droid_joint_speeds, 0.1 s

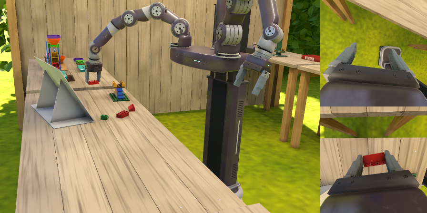R joints 41 56 37 43 156 -36 73, 431 -584 79, -3 -30 -95, -100 8 0, 62. L joints 71 27 9 115 41 37 70, 261 495 244, 37 -13 -92, -10 -99 10, 94. Torso joints 758. Base. Camera 1263 1340 543, -55 -78 -29, -82 57 3

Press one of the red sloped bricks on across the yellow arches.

[0.00, 0.01, -0.01, 0.00, 0.01, 0.00, -0.01, 0.44, 0.00, -0.01, 0.00, 0.01, 0.00, 0.00, 0.00, 0.00, 0.000, -0.238, 0.032, 0.00]
